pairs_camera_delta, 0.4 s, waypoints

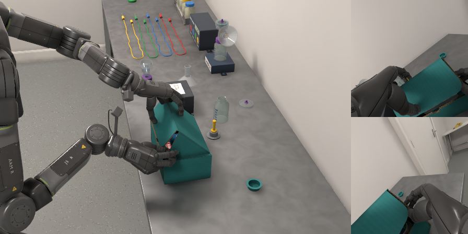R -12 106 1434, 78 3 62, 53 48 -69, 1, tips 15 38 124, 24 55 126, 6 53 123, -10 43 56, -22 42 51. L -23 -6 1511, 26 76 60, -94 34 -2, 68, tips 15 -3 125, 24 -87 126, 6 -86 125, -10 -40 64, -21 -39 58. Base. Camera 1009, 0 -82 -57

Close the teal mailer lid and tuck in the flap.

R: position x=-13 y=+1 z=-8 rotation rx=-0.4 ry=+0.2 rz=+0.3 grip=+10 thumb thumb_x=+1 thumb_y=-6 thumb_z=+0 index index_x=+0 index_y=+8 index_z=+0 middle middle_x=+0 middle_y=+7 middle_z=+1 ring ring_x=+0 ring_y=-1 ring_z=+0 little little_x=+0 little_y=-1 little_z=+1 | L: position x=+1 y=+1 z=+1 rotation rx=+0.1 ry=+0.3 rz=-0.6 grip=-20 thumb thumb_x=+1 thumb_y=-7 thumb_z=+0 index index_x=+0 index_y=+2 index_z=+0 middle middle_x=+0 middle_y=+2 middle_z=+0 ring ring_x=+0 ring_y=-1 ring_z=-2 little little_x=+0 little_y=-1 little_z=-3 | base forward=+1 left=+0 turn_left=+0.0
